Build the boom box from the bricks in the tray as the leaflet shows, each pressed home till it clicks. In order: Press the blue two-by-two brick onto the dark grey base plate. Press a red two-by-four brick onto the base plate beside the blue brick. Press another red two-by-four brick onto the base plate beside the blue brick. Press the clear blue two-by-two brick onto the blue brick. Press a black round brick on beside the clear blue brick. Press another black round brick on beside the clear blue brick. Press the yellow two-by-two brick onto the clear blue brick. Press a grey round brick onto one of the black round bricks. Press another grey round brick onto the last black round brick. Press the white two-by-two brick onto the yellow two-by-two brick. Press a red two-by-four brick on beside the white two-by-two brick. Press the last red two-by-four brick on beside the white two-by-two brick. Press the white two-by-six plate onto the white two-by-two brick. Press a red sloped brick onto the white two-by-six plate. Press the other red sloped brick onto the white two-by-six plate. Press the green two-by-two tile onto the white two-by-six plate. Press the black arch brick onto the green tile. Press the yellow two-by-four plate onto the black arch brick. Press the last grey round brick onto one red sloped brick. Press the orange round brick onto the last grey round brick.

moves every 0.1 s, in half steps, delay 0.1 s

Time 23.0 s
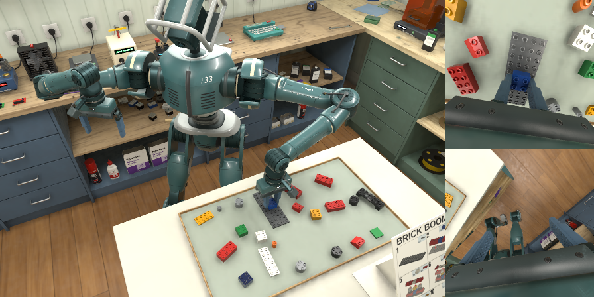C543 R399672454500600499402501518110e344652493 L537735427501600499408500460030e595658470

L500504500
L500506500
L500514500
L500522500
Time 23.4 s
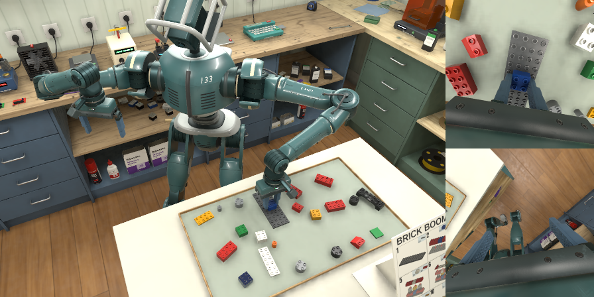C543 R399672454500600499402501518110e344652493 L537737427501600499408500460030e595658470

L500520500
hold
hold
hold
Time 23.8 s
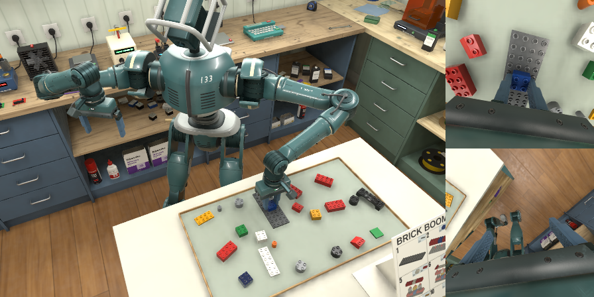C543 R399673455501600499402501518110e344652493 L537737427501600499408501460030e594658469

L500508500
L500502500500500500514
L500500500498500500512
hold
hold
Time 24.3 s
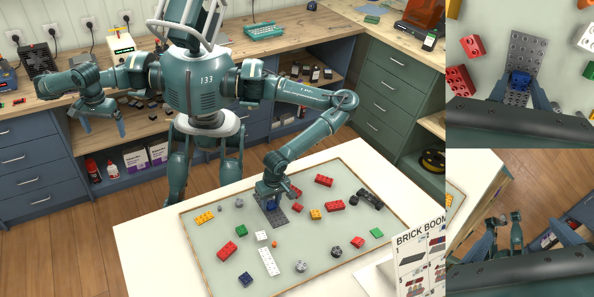C543 R399672454500600500402501518110e344652493 L537737427501600498408500460042e595658470

L500496500
L500484500
L502466500
L506448502500498500500
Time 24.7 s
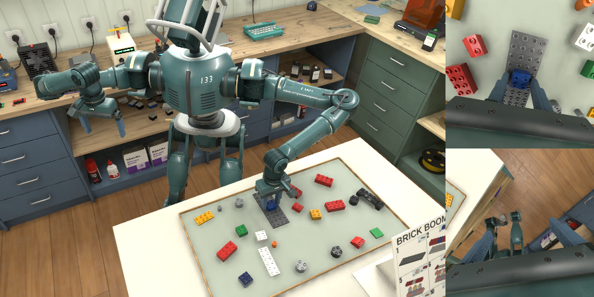C543 R399672454500600499402501518110e344652493 L538733427501600498408500460042e595658471

L516440511502492500500
L537450528502482502500
L560468544502474502504
L570492551502470500500
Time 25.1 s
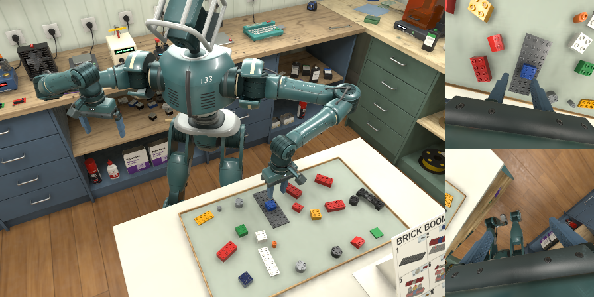C543 R399672454501600500402501518110e344652493 L546723433500600499414500449046e601660484

L568510549502470500500
L558518542502474500500e511532585
L547520536502480500500e503528566
L531522523500484498500e500516542
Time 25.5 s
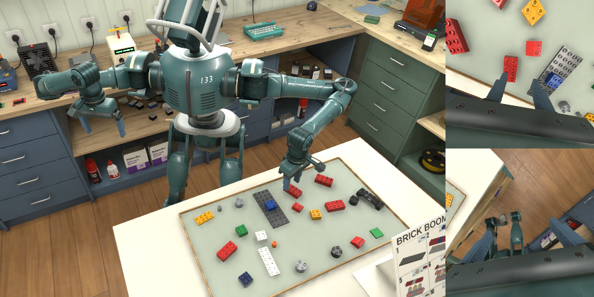C543 R399672454500600500402501518110e344652493 L559726443500600500426500433046e603667503

L517522513500488498500e499510522
L508514504e500504508
L502504500
hold
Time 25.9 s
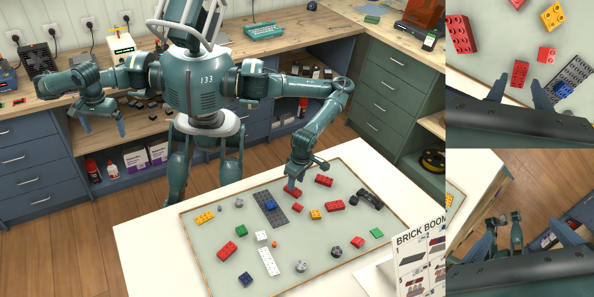C543 R399672454500600499402501518110e344652493 L561729445500600500430500429046e603668506

hold
L496514504
L494530506
L494536504500498502500
L498534502
